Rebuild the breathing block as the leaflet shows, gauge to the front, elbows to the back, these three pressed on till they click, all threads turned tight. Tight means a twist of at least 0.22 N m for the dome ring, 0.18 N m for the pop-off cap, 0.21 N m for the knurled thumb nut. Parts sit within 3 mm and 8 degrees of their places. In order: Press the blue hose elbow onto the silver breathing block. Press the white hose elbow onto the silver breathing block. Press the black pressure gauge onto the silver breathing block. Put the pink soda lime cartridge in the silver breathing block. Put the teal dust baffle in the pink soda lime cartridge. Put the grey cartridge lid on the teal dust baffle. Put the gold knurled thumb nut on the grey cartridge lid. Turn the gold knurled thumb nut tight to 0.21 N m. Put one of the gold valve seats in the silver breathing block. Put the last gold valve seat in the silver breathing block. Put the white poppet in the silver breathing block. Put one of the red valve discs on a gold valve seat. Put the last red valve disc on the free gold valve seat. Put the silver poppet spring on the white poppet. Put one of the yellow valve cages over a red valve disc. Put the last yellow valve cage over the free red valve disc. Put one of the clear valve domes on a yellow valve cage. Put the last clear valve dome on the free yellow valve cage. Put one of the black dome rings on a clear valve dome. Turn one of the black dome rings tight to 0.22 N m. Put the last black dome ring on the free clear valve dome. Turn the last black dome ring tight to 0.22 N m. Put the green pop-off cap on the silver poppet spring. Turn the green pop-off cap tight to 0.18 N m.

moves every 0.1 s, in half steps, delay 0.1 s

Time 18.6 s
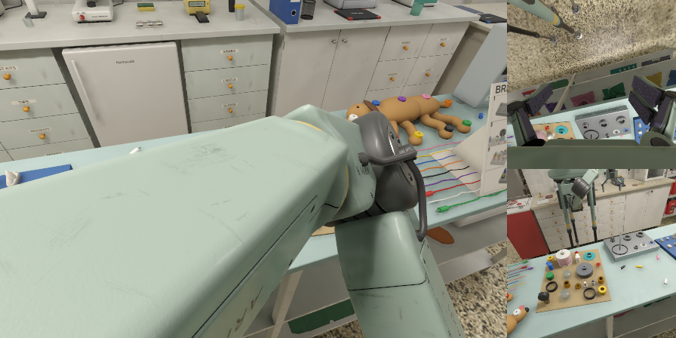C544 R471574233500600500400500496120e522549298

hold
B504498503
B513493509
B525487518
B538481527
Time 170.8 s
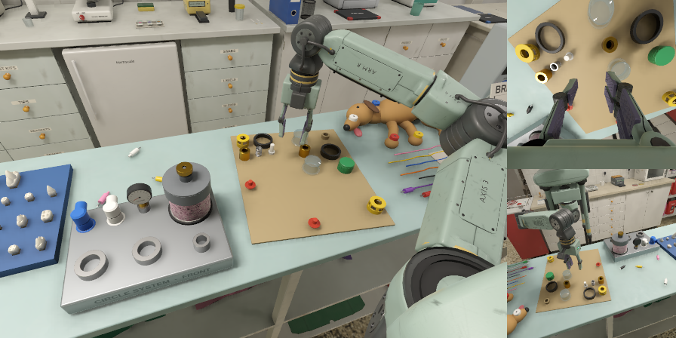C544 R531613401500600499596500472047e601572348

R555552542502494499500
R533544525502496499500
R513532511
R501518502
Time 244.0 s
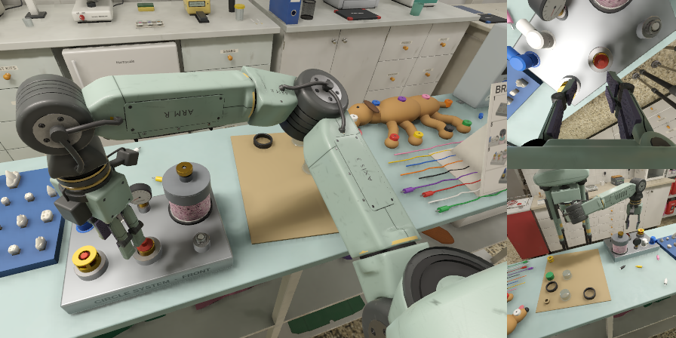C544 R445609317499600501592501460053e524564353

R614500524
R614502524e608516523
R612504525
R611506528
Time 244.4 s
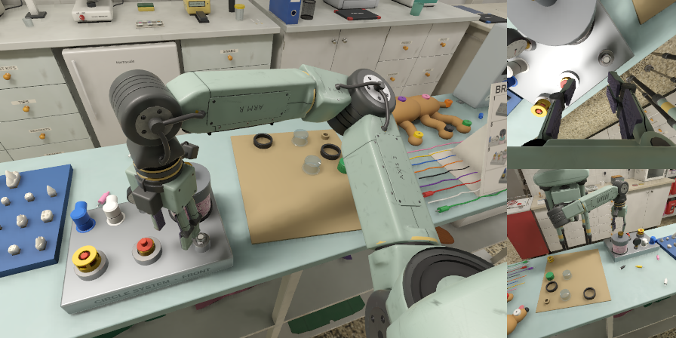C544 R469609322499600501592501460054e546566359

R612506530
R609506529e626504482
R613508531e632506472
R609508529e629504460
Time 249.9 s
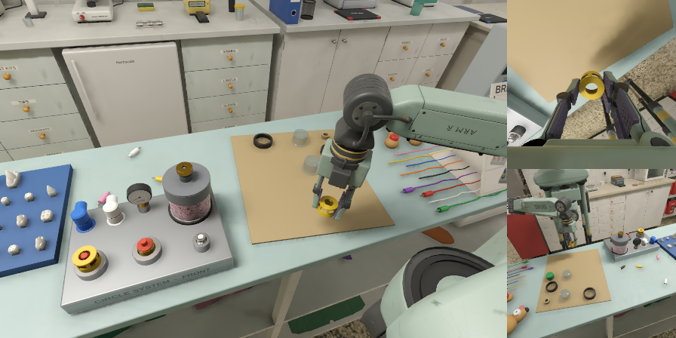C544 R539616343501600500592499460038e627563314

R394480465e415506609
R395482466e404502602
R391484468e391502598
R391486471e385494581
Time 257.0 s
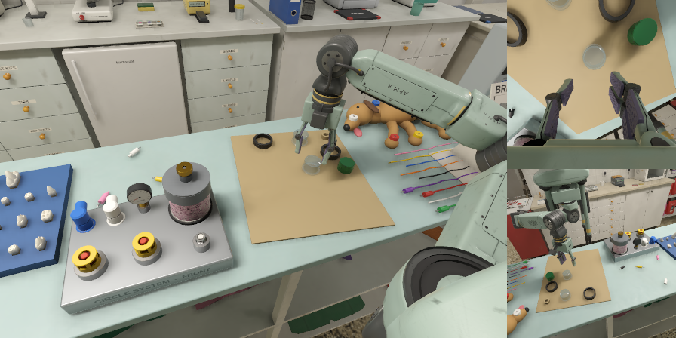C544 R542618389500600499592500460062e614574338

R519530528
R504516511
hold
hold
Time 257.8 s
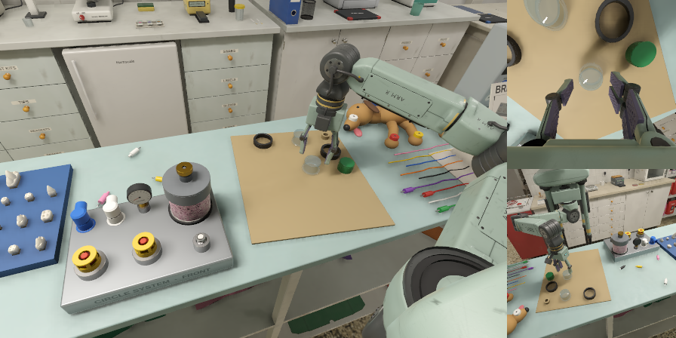C544 R546624395500600500592500460062e615578339

hold
R499508498
R497520499
R497532499
R497538499
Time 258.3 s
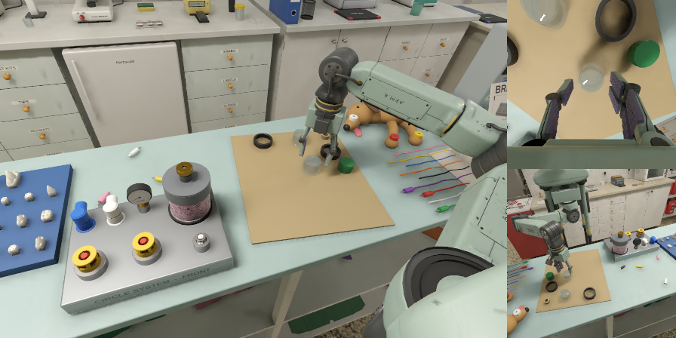C544 R546626395500600500592499460062e615579339

R499534498
R499526498
R500514500
hold
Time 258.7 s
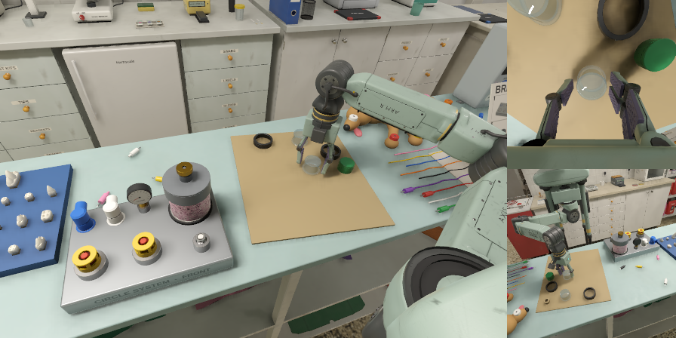C544 R545633394500600500592500460062e616582339

hold
R500500500501500502483
hold
R500500500500500500500
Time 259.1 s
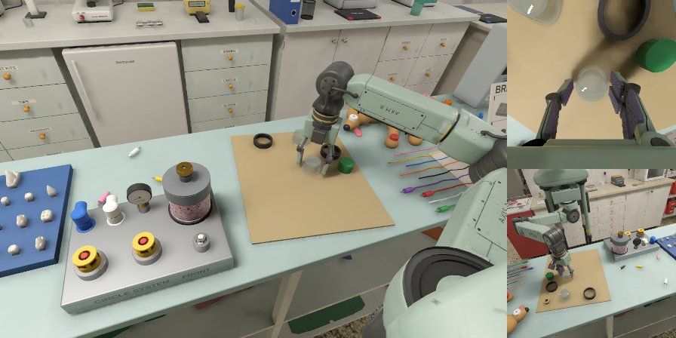C544 R545633394500600500592500460060e616582339

hold
hold
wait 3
R500488500
R499476498
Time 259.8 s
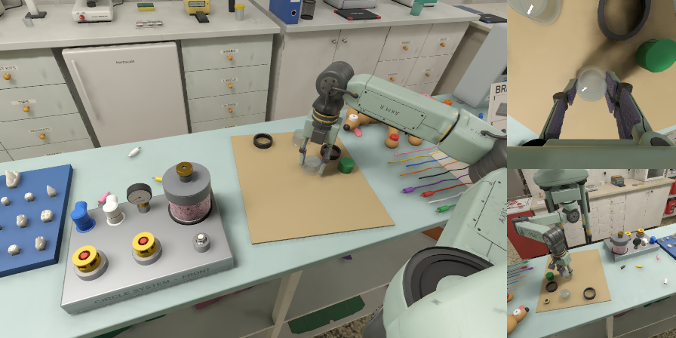C544 R545633394500600500592500460046e616583339

R495468487
R486466471500498500500
R472466447500496500500
R457466426500494500500
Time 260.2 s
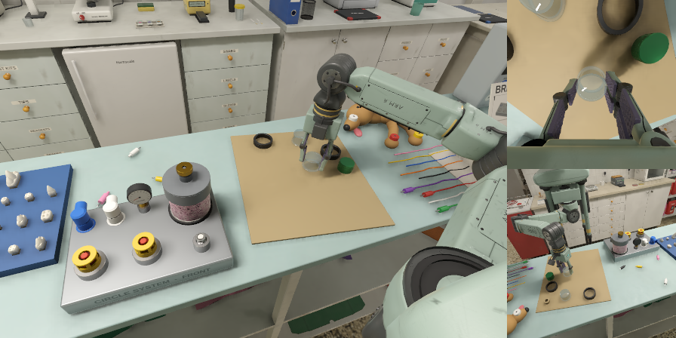C544 R544627392500600500592500461046e616579338

R448470415500494500500e495482499
R444472412500494500500e489482504
R440476412497492499500
R435476413497492499500
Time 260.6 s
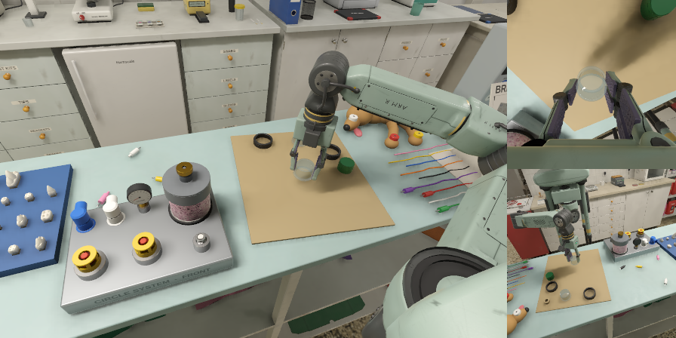C544 R534621375500600501594500465046e615575337

R429478414498492501500
R429480418498494501500
R423482420498492501500
R422482425498492501500
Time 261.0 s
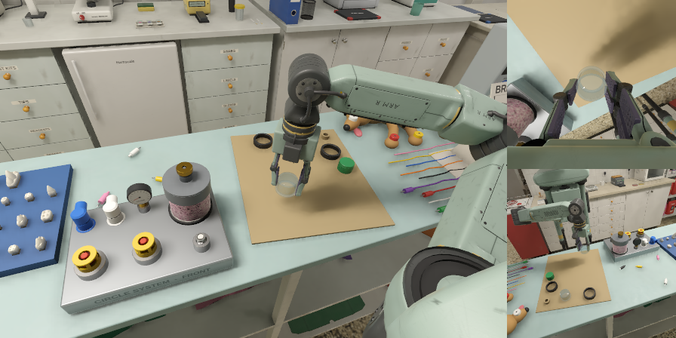C544 R520616357500600501595500470046e608568341

R418482427498492501500e427468533
R416482431498492501500e415488545
R411484434498492501500e402500550
R409486439498494501500e395496542
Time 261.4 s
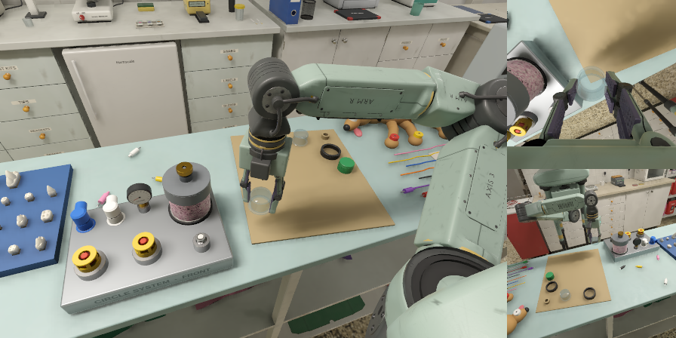C544 R503612342501600500597500475046e592562348

R410486444500494500500e387506540
R406486446501492502500e384502531
R404488450499492503500e388490514
R403490457498492501500e385498509
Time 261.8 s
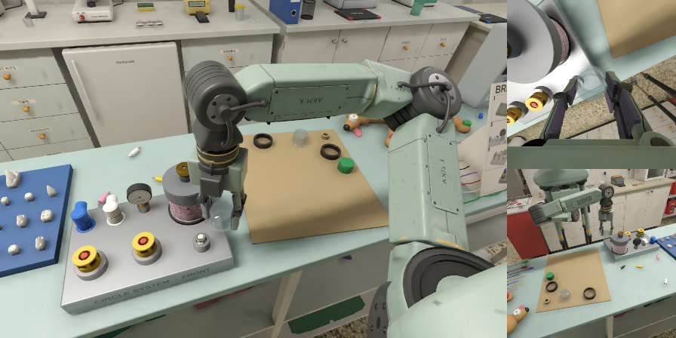C544 R483609329501600501598500480046e568562356

R401490461498492501500e379514508
R397492463498492501500e382508497
R395492466501494502500e390494483
R395494471501494502500e397492474
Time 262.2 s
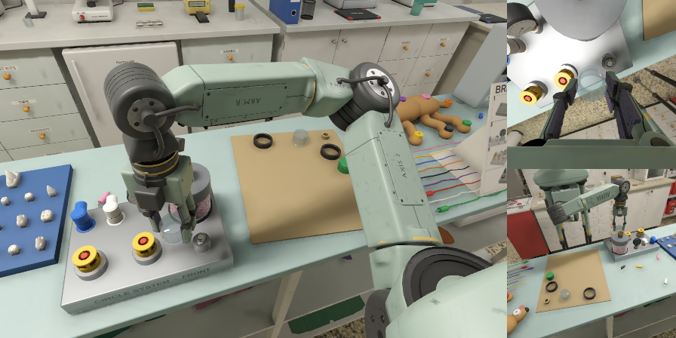C544 R462607320501600499599499486046e543562357

R392498477501492502500e400498470
R394502481501492502500e402504467
R398506483501494502500
R412510489499494503500
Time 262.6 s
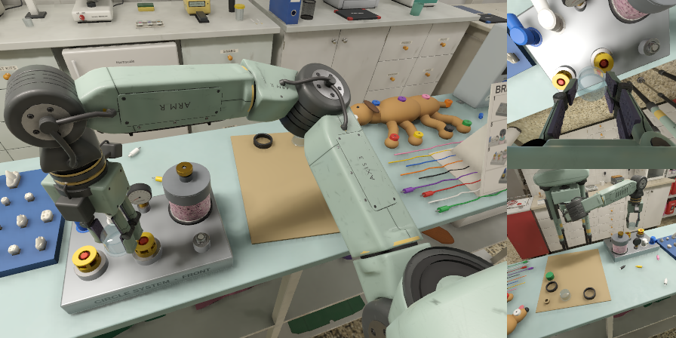C544 R440606314501600500600499491046e521561351

R438514497
R466518501
R488512503
hold
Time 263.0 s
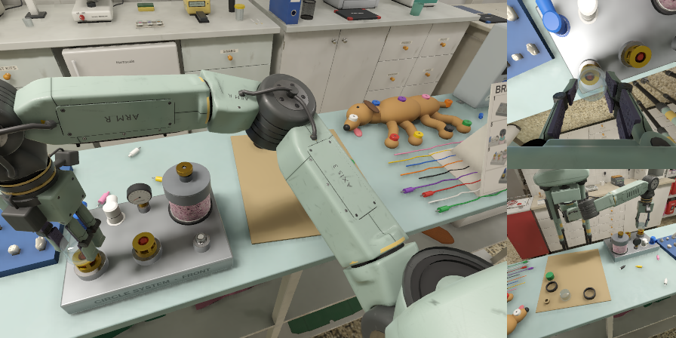C544 R426609313501600499600499494046e509564345

R500500500501500502500
hold
hold
hold
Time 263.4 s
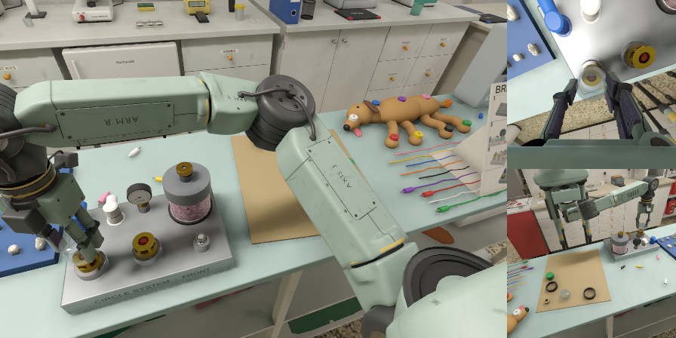C544 R426610313500600500600500494046e509564345

R501502502
R501504502
R500506500
R500508500
R500508500
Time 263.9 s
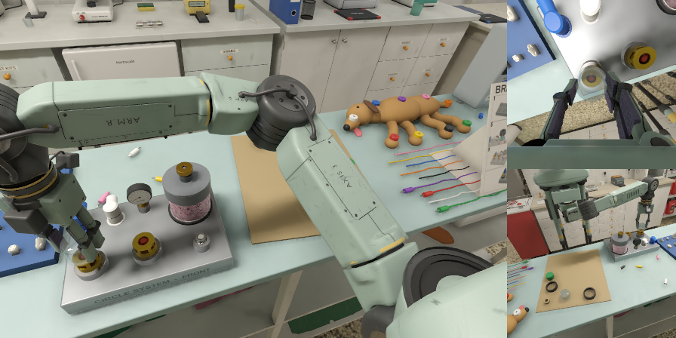C544 R426610313500600500600500494046e509564346

R500508500
R500508500
R500510500
R500510500
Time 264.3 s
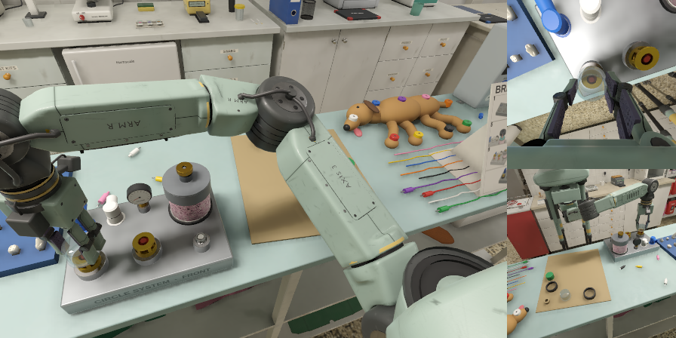C544 R426612313500600500600500494046e509565346

R500510500
R500510500
R500510500
R500510500
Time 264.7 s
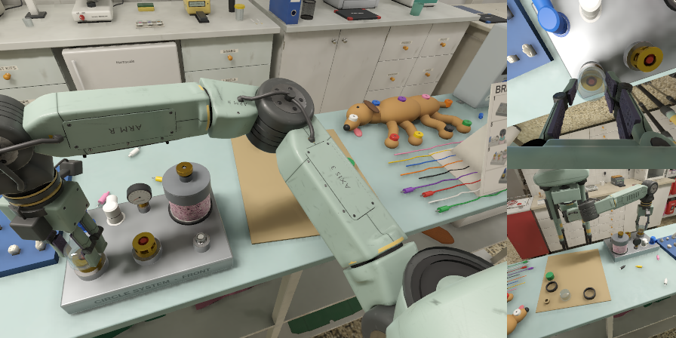C544 R426614313500600500600500494046e509566346

R500510500
R500510500
R500510500
R500510500
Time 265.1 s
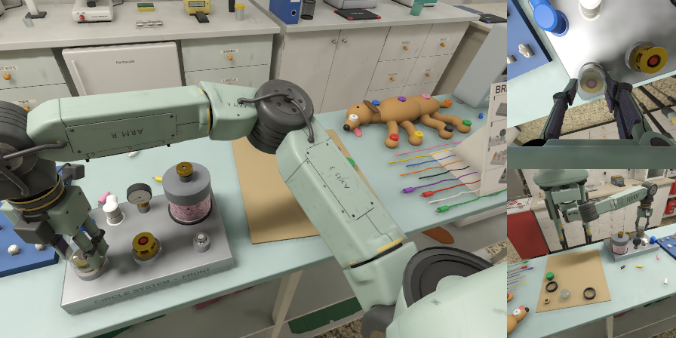C544 R426617313500600500600500494046e509567347

R500510500
R500510500
R500510500
R500508500
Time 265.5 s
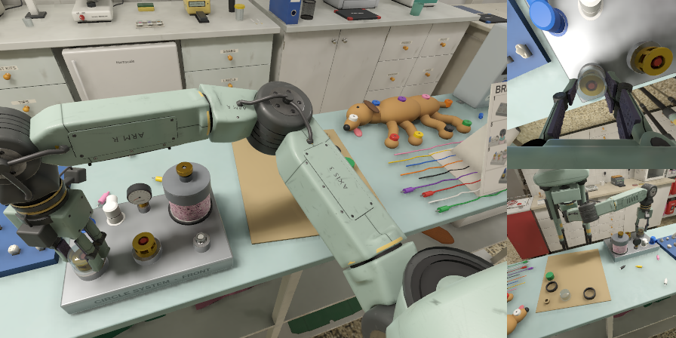C544 R426619313500600500600500494046e509568347

hold
R500502500
hold
hold
R500502500500500500510
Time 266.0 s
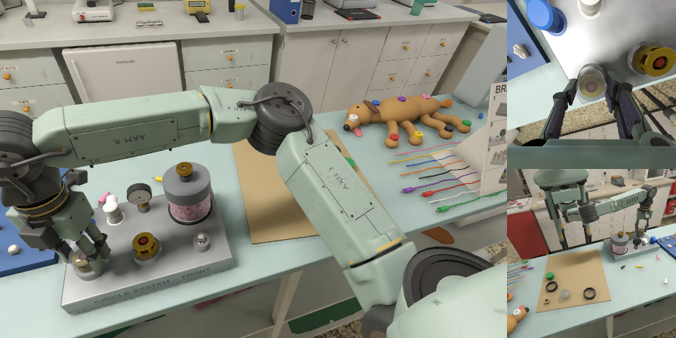C544 R426620313500600500600500494046e509568347

hold
hold
hold
hold
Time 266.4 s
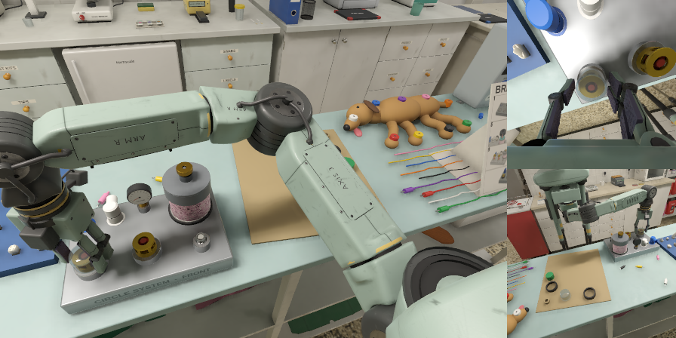C544 R426620313500600500600500494056e509568347

hold
R500486500
R500470500
R500444500
R505426504
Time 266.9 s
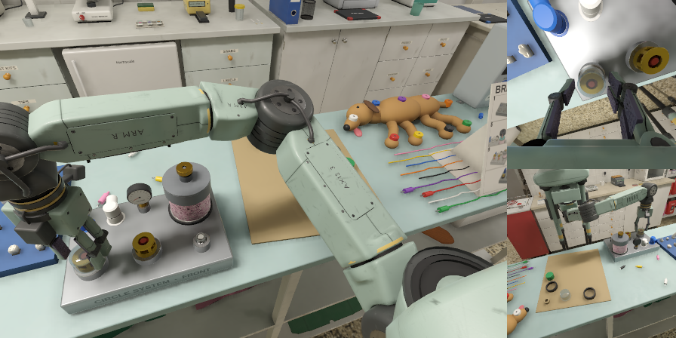C544 R426616313500600500600500494056e509567347

R517420518
R536424534
R554438554
R566452566500500500505e567490528
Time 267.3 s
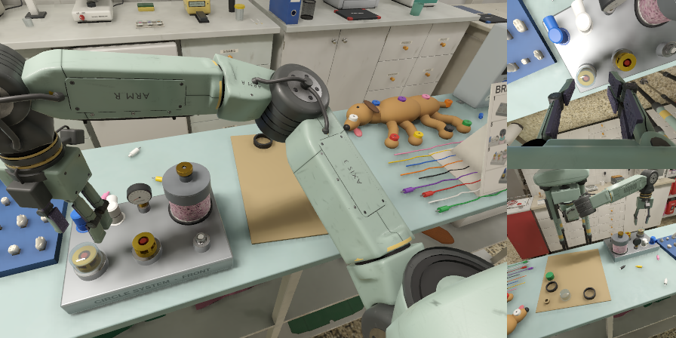C544 R431599318499600500600501494056e513560346

R574466572
R577476578
R578484579
R578488579
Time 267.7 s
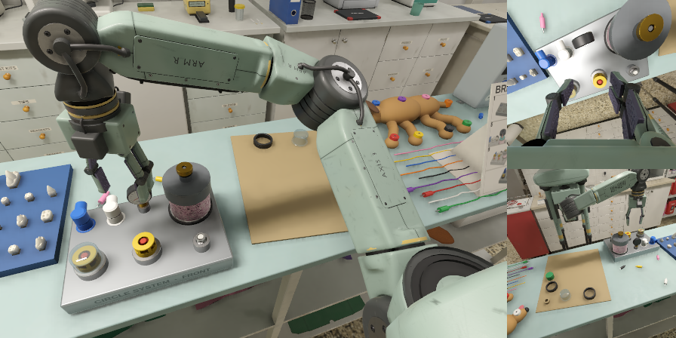C544 R447592333499600500600501494061e529558352

R580492578
R579496577
R581500580e575518514
R577502578e570524513
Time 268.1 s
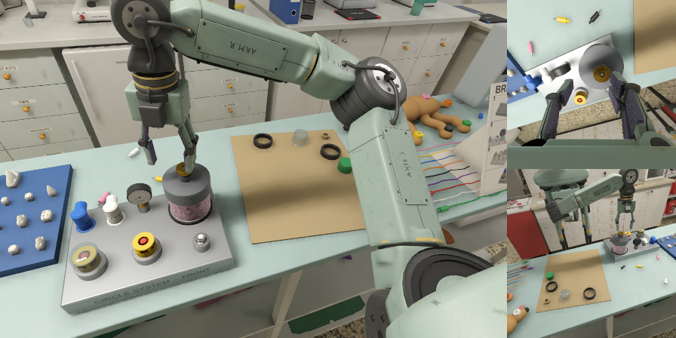C544 R464591350499600500600501494061e547559356

R578504579
R579504577
R581508580e572502493
R577510578e570492485
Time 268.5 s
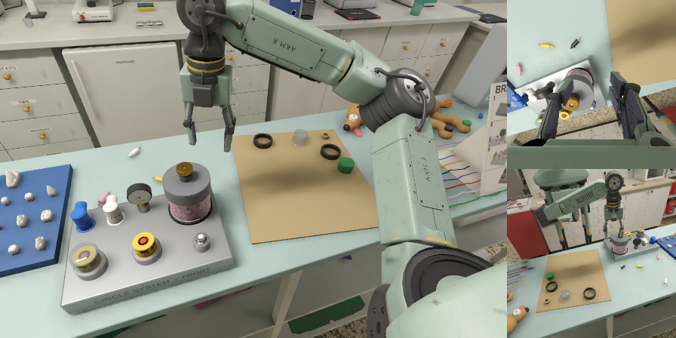C544 R480592366499600499600501494061e563564358

R577512578
R576514576
R577518578502500499500
R577520578e548504486
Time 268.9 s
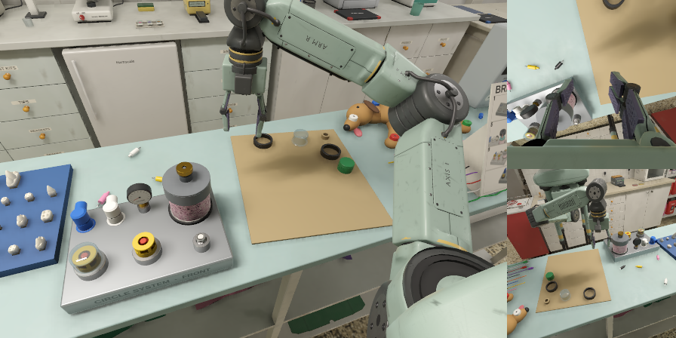C544 R497595383500600499600500494061e576565356

R579522577e546496483
R578522575e537502488
R576526576
R577532578
